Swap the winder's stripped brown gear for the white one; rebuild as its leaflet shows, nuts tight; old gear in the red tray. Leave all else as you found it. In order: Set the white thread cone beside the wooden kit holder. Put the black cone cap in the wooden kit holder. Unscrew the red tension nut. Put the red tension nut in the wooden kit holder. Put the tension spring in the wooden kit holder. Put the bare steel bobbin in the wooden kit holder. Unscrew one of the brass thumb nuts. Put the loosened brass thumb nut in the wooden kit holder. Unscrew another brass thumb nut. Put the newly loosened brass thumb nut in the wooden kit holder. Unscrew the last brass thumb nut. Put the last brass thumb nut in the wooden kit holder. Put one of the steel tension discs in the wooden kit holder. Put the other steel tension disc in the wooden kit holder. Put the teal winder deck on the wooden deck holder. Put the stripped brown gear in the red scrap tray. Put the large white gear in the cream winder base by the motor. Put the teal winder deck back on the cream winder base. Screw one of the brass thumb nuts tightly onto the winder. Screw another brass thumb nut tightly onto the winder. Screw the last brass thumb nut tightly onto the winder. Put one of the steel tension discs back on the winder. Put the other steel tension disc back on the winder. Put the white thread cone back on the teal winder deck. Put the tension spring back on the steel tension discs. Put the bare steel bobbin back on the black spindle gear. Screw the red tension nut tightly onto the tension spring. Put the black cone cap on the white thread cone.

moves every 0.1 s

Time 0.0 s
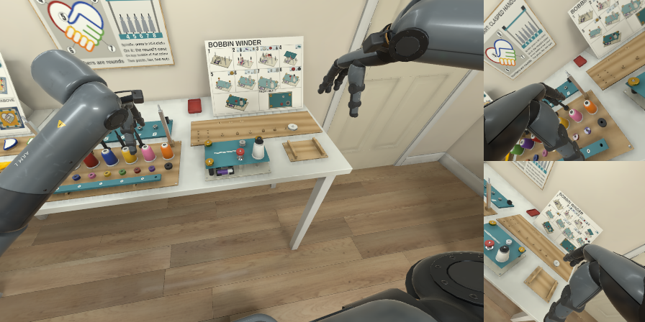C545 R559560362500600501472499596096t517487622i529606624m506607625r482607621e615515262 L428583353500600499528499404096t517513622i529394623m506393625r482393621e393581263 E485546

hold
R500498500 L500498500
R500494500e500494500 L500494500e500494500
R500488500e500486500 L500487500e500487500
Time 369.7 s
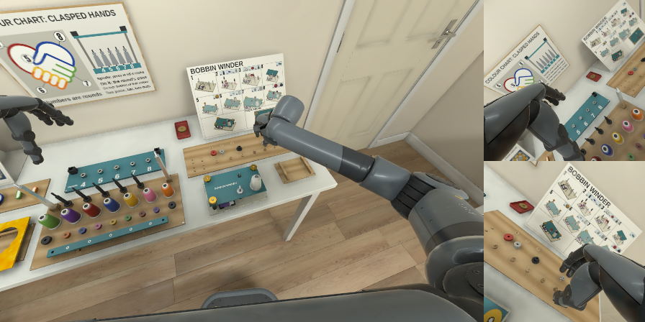C551 R519634385500600499467501595037t516520624i526574625m506574625r487540566e591588296 L391580327500600500511500401096t517513622i529394623m506393625r482393621e383588233 E495552

R508519544
R507523541
R506526531
R504527517
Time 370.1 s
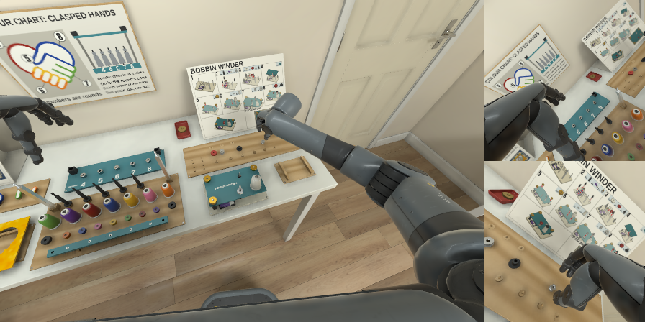C551 R522644401499600499468500595037t516520624i526574625m506574625r487540566e581588302 L392580327500600500511500401096t517513622i529394623m506393625r482393621e383588233 E495552

R502521506
R501511501
hold
hold
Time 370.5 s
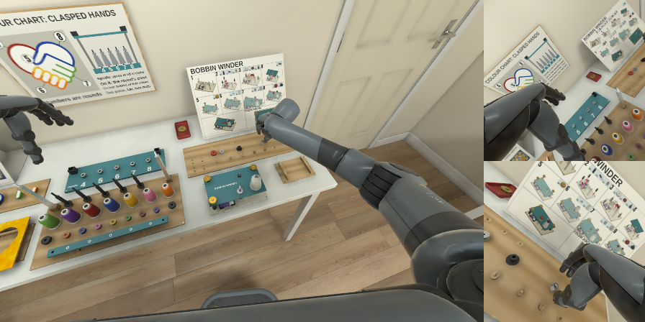C551 R522649402499600500468500595037t516520624i526574625m506574625r487540566e578589302 L391580327500600500511500401096t517513622i529394623m506393625r482393621e383588233 E495552

hold
R500500500
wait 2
Rt501506500i499494500m500495500
hold
Rm500495500
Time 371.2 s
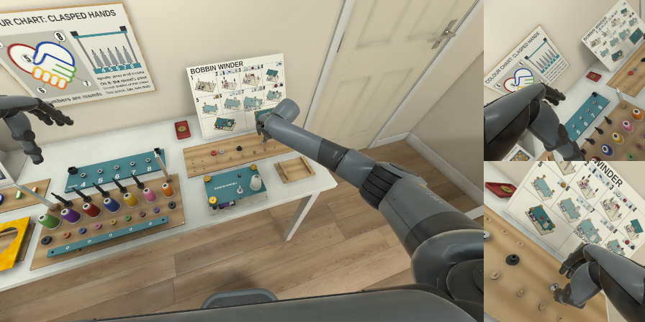C551 R522649401499600500468500595028t517525624i525568625m506570625r487540566e578589302 L391580327500600500511500401096t517513622i529394623m506393625r482393621e383588233 E495552

Rt500503499i500497499m500498499
R500505500t500509498i500495499m500496499r500500498
R501514500t499500500i500501500m500499500r500500501
R502519500t500498501i500502501r500500501
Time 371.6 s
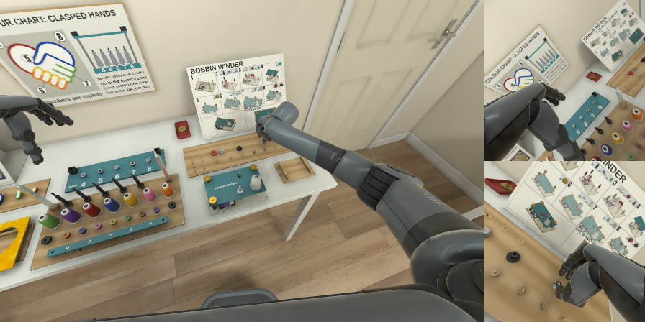C551 R522653402500600500468500595021t517529623i525566625m506567624r487540566e577590302 L391580327500600500511500401096t517513622i529394623m506393625r482393621e383588233 E495552

R501517500i500502500
R500511500
hold
hold
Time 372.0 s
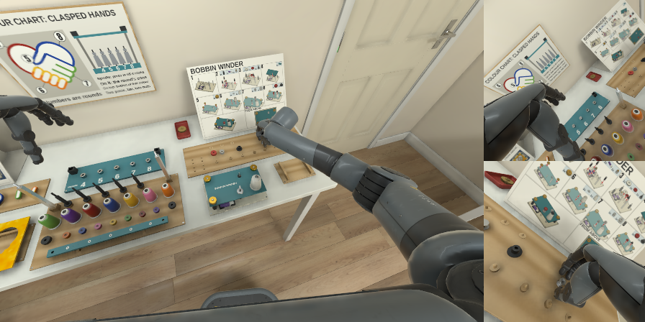C551 R522657402499600500468500595024t517526624i525567624m506567624r487540567e575591302 L391580327500600500511500401096t517513622i529394623m506393625r482393621e383588233 E495552

hold
Rt500506500i500496500m500495500
hold
Rt500506500i500496500m500495500
Rt500505500i500496500m500495500
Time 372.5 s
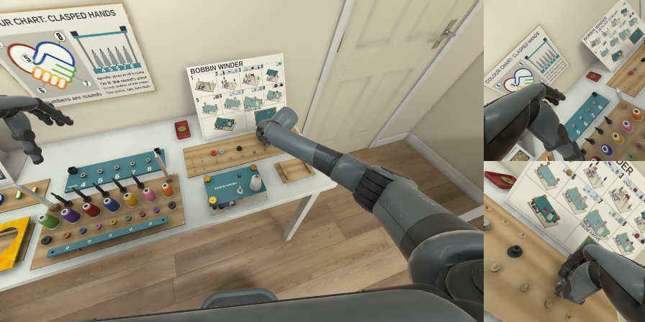C551 R522657402499600500468500595015t517532624i525563624m506563624r487540567e575591302 L391580327500600500511500401096t517513622i529394623m506393625r482393621e383588233 E495552

Rt500505500i500496500m500495500
Rt500505500i500496500m500495500
Rt500505500i500496500m500495500
Rt500502499i500501500m500499500
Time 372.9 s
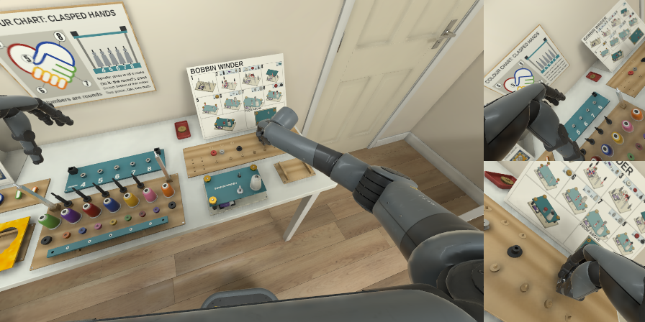C551 R522657402499600500468500595006t517536624i525560625m506558625r487540567e575591302 L391580327500600500511500401096t517513622i529394623m506393625r482393621e383588233 E495552

Rt500505498i500499499m500499499r500500499
Rt501509497i500497499m500497498r500500497
Ri500496499
Ri500496499m500496498r500500497
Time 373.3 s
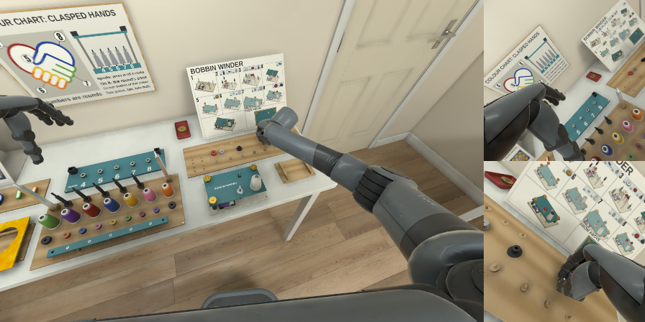C551 R522657402499600500468500595005t517538623i525560625m506558625r487540564e575591302 L391580327500600500511500401096t517513622i529394623m506393625r482393621e383588233 E495552

Ri500495499r500500497
Rr500500497
Rr500500497
R500495500
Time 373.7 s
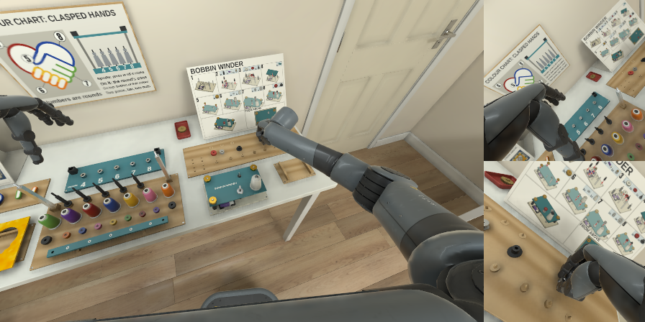C551 R522657402499600500468500595004t517538624i525560625m506557624r487540561e575591302 L391580327500600500511500401096t517513622i529394623m506393625r482393621e383588233 E495552

R500486500r500501497
R500474500
R500463500e513486504
R499455498r500501498e515483505
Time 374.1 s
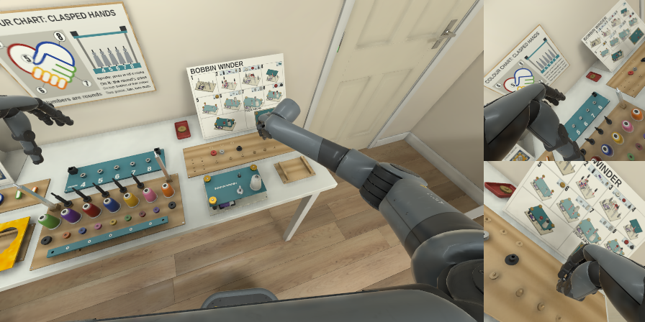C551 R522646402499600501468499595004t517538624i525560625m506557624r487541558e579588302 L391580327500600500511500401096t517513622i529394623m506393625r482393621e383588233 E495552

R498452494
R494459482
R488473466
R485486454
